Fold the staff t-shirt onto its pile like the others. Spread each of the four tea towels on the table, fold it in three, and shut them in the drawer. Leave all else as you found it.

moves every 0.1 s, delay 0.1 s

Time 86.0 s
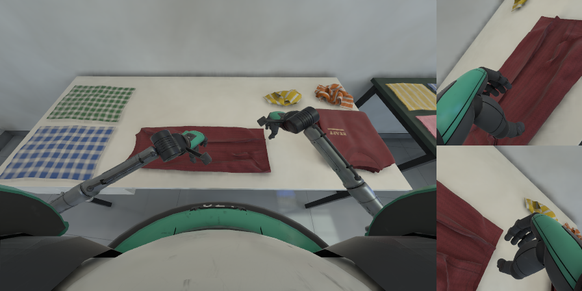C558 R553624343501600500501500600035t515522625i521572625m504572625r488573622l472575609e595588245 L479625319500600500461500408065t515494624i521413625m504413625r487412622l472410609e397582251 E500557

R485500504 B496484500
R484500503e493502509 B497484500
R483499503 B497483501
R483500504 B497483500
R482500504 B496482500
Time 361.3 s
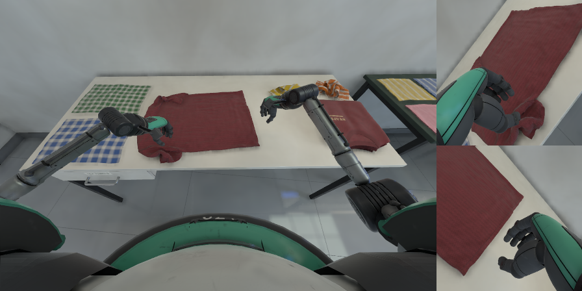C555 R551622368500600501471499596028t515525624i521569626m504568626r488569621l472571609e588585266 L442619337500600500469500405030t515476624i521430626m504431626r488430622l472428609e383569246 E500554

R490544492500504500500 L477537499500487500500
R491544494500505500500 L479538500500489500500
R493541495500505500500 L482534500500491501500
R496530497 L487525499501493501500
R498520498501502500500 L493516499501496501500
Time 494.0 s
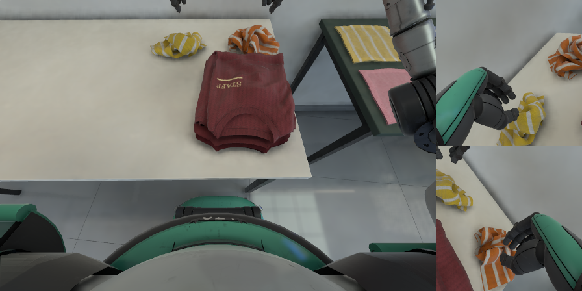C566 R535554386490598518453480586015t515532624i521562625m504562626r488562622l472564609e588546289 L470554391507597524471525408015t514469624i521438625m504438625r488437622l472435609e407510289 E500554

hold
R503502502500498500500t500496500i500503500m500504499r500503500l500503500 L500503501t501504500i500496500m500496500r500496500l500496500
R507505504499496499500t500492500i500507500m500508499r500508500l500507500 L500507502499498500500t501509500i500490500m500490500r500491500l500491500
R514510508499492499500m500507500r500507500l500507500 L501513504498496500500t500511500i500488500m500488500r500490500l501489500
R519516512498488499500 L501519507498495501500r500492500
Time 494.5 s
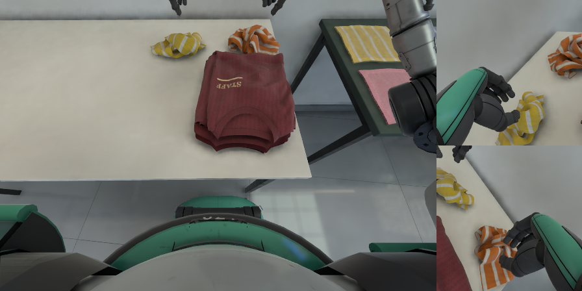C566 R537556387491598516449481584025t515527624i521566625m504567625r488567622l472569609e588545290 L470557391507597523473524407027t515474624i521432625m504432625r488431622l472429609e408510290 E500554

R524521514498485498500 L500523509497494501500l500496500
R524524515497483498500 L501526509497494501500t500502500
R520527513497482497500 L501526508497493501500
R515529509498483497500 L501526507497493501500
R510530504499487498500 L500524506497494500500e514507507
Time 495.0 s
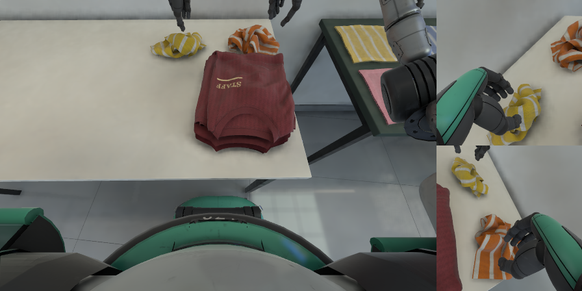C566 R548569394490599508425487565030t514524624i521569625m504569625r488570622l472572609e579540295 L470570396503598518484518403040t515480624i521425625m504425625r488425622l472423609e416516294 E500554

R507532501499493499500 L501524504498496500500
R504534501499497499500 L502522503499497500500
R503535501 L502521503499497501500
R501534500500499499500 L502519503
R502531500500499499500 L501516502500498500500
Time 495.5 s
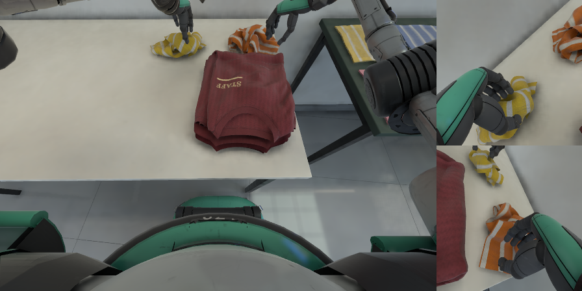C566 R550585394491599506421489560030t514524624i521569625m504569625r488570622l472572609e575541296 L471580398502599515490515402040t515481624i521425625m504425625r488425622l472423609e420519296 E500554

R501522500 L501511500
R500513500500500499500 L500506500500499500500
R500505499
R500502499
hold
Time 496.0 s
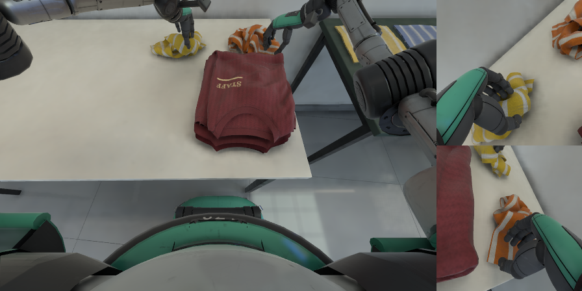C566 R550593394492600506420490559030t514524624i521569625m504569625r488570622l472572609e572543296 L471585398501599515491515402040t515481624i521425625m504425625r488425622l472423609e422522297 E500554

hold
R500500500 L500502500
R500502500 L500505500
R500504499500501500500 L500510500
R501506498 L500514500
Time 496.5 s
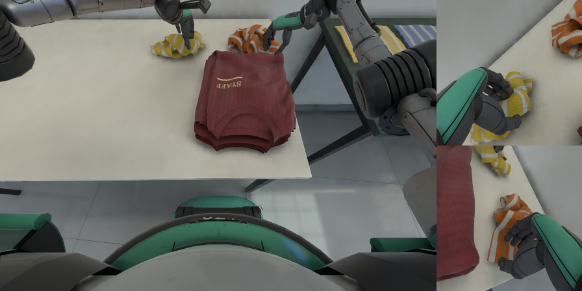C566 R550594394492600506420490560030t514524624i521569625m504569625r488570622l472572609e572543296 L471587398501599515491515402040t515481624i521425625m504425625r488425622l472423609e422523297 E500554

R502507498500502500500 L500516500
R501507499 L500517500
R501508499500502500500 L499516500e505505502
R501507498 L499515500
R501505498500501500500 L499511501
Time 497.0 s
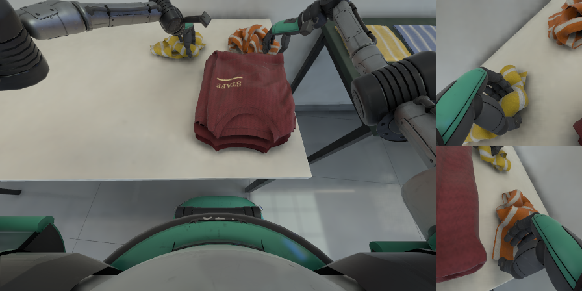C566 R551598393493600506422490562030t514524624i521569625m504569625r488570622l472572609e573546295 L471594398501599515491515402040t515481624i521426625m504425625r488425622l472423609e423526298 E500554

R501504499 L499509500
hold
Lm500500501
hold
Li500500501
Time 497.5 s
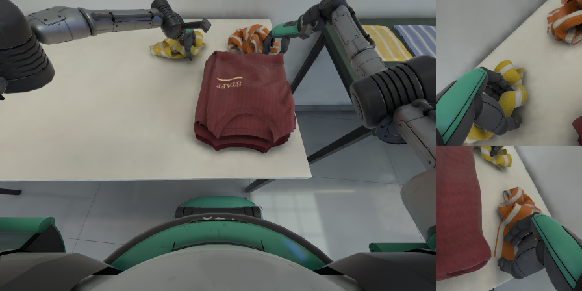C566 R551599393492600506422490562030t514524624i521569625m504569625r488570622l472572609e574547295 L471597399501599515491515402040t515481624i521426626m504425626r488425622l472423609e424528298 E500554

L500501500r499499500
R499502500
R499506500
R500506500
Li501499500
hold
Rt501500501
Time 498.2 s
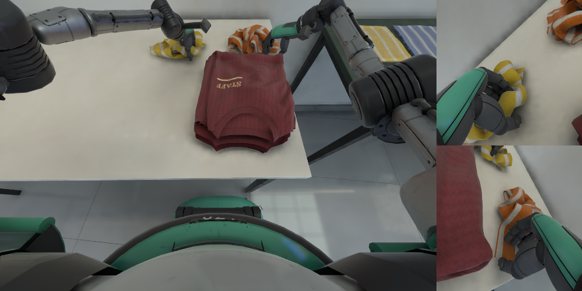C566 R551600394493600507422490562030t515524624i521569625m504569625r488570622l472572609e573547295 L471597399501599515491515402040t515481624i521426626m504425626r487425622l472423609e424528298 E500554

Rt501501501i500499500m500498500r500498500l500498500 Lt500498500i500503499m500503499r501501500l500501500
Rt500504500i500496500m500495500r500494500l500495500 Lt500495500i500506499m500506499r501505500l500504500
Rt500505500m500495500l500495500 Lm500505500r500505500
Rt500506500i500496500m500494500r500494500l500495500 Lt500496500i500504500m500504500r500505500l500504500
Ri500495500m500494500r500494500l500495500 Lt500496500i500503500m500504500r500505500l500505500
Rt500506500m500494500r500494500l500495500 Lt500496500i500503500m500505500r500505500l500505500
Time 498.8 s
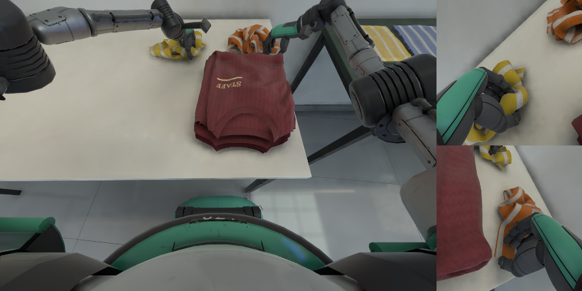C566 R551600393493600506422490562020t515528625i521564625m504562626r488562622l472565609e573547295 L471597399501599515491515402028t515475624i521433625m504432625r488431622l472429609e424528298 E500554

Rt500506500i500495500m500494500r500494500l500495500 Lt500496500i500504500r500505500l500505500
Rt500506500i500495500m500494500r500494500l500495500 Lt500496500m500505500r500505500l500506500
Rt500507499i500495500m500494499r500494500l500495500 Lt500496500i500503500m500505500r500505500l500506500
Rt500507499i500495500m500494499r500494500l500495500 Lt500496500i500503500m500505500r500505500l500506500
Rt500507500i500495500m500495500r500494499l501495500 Lt500496500i500503500m500505500r500505500l500506500
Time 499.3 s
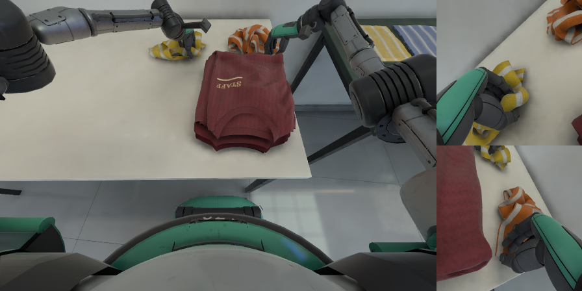C566 R551600393493600506422490562005t515535625i521556625m504552625r488552622l472557609e573547295 L471597399501599515491515402016t515469624i521438625m504439625r488438622l472438609e424528298 E500554

Ri500495500m500495500r500494499l501495500 Lt500496500i500503501m500505500r500505500l500506500
Rt500506500i500494500m500496500l500495500 Lt500495500i500503501m500505500r500506500l500506500
Rt500508499i500494499l500495500 Lt500495500i500504500m500505500r500506500l500506500
Rt500508499i500495499 Lt500495500i500506500m500506500r500506500l500506500
Lt500495500i500506500m500506500r500506499l500506500
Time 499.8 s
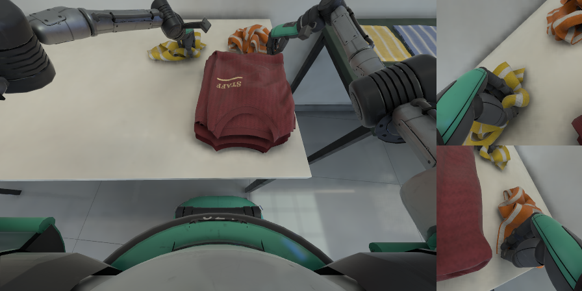C566 R551600393493600507422490562000t514540625i521550626m504548626r488547621l472549609e573547295 L471597399501599515491515402005t515464625i521443626m504445626r487447622l472447610e424528298 E500554

Rt502513495i499493497m501496498 Lt500493499i500506499m500506499r500506499
Rt503526488i498486494m501492496 Lt500497499i500508499m500507499
Rt505537480i497480490m501489494 Lr500504500
Li499507499
Lt500484495i499506497m501504497
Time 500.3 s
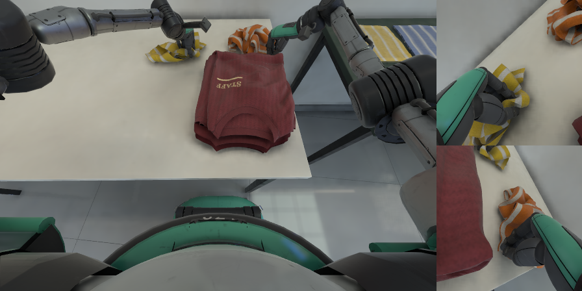C566 R551600393493599507422490562000t514546624i522550626m505546625r488546621l472549609e573547295 L471597399501599515491515402001t516466626i522449626m504451626r487452622l472452610e424528298 E500554

Lt502470489i498512495m501507496
Rt504532482 Lt504460481i498517491m501510494
Lt504460480i498518491
hold
hold
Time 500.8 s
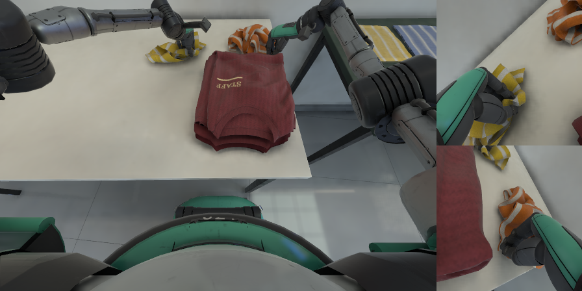C566 R551600394493599507422490562000t516546624i522551626m507546625r488546621l472549609e573547295 L471597399501599515491515402000t515462625i520448626m502451626r487453622l472452610e424528298 E500554

R500500499 L500499500
R500496500 L500495500
R500488500 L499488500
R499479501 L499481500
R498473501500501500500 L498476500
R497470502500502501500 L498474499
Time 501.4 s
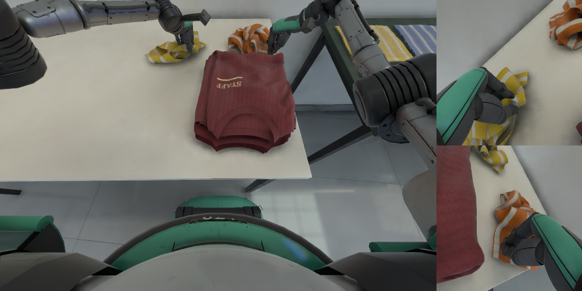C566 R551593394493600506423490563000t516546624i522551626m507546625r488546621l472549609e575546295 L470590399501599515491515402000t515462625i520448626m502451626r487453622l472452610e423525298 E500554

R496470503501503502500 L497473499501500500500
R495470504502505502500t500504498i498496498m498503499r500504500l500504500 L496473499e493485497
R494471505502506502500t500504499 L495473499501500500500
R493471505502506502500t500507497i498494497m498502499e507493500 L494473498501500500500
R491471506503506502500t501515493i499489496m499498499 L493474497502500500500
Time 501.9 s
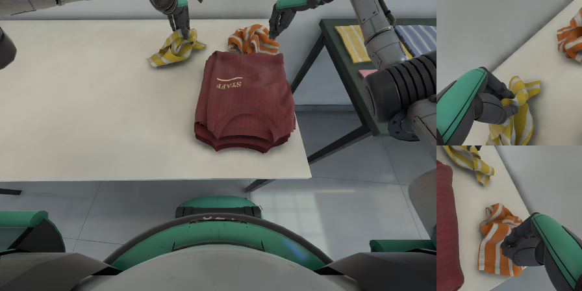C566 R548578396490599510428486568000t515545624i521553626m505549624r488550621l472553609e578543295 L468577398502599517491517402000t515462625i520448626m502451626r487453622l472452610e418518296 E500554

R490472507503506502500t501510495i499491497m499499500 L492474497
R489474507502505503500t500501499i500495499m499501501 L492477497501500500500
R491478506502504502500t500498500i499497499m500502501 L493480497501500499500
R493484504502503502500m500502501 L494486498
R496490503501502501500t500500499i500498499 L496491498
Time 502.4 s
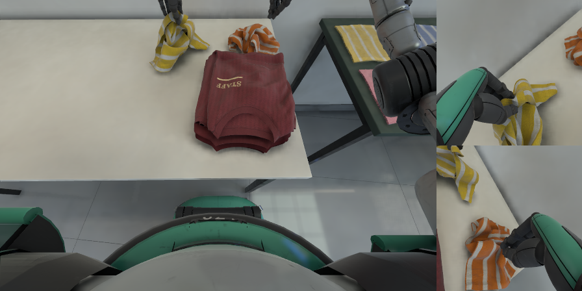C566 R544566400488598514435481573000t514544623i522551626m504549625r488550621l472553609e577540296 L465566397502598519491519402000t515462625i520448626m502451626r487453622l472452610e414514294 E500554

L498496499
Le500497499
R500500500t501504499
hold
Rt501503499
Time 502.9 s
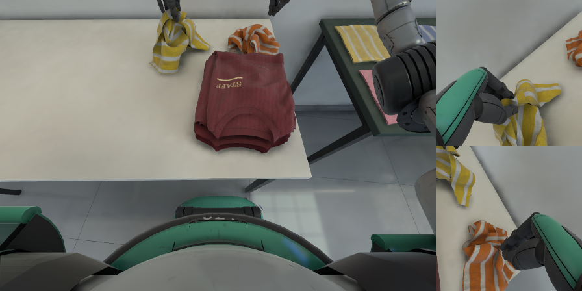C566 R543565400487598515436480574000t513542623i522549625m503550626r488550621l472553609e577539296 L464565397502598519491519402000t515462625i520448626m502451626r487453622l472451610e413513293 E500554

R501502498t501499499i501508502m500503500r500504501l499504500
R503505497499499499500t500489501i502514502m500511501r500508500l499511501 L500500500501500500500
R506512495497497497500t500482500i501520501m500513500r500519501l500514500
R507518493496495496500t500483501i500518501m500515500r500515500
R508524492495494495500i499513499r500509500l501508499
R509527492494493494500t501497500i499505498r500503500l501506500
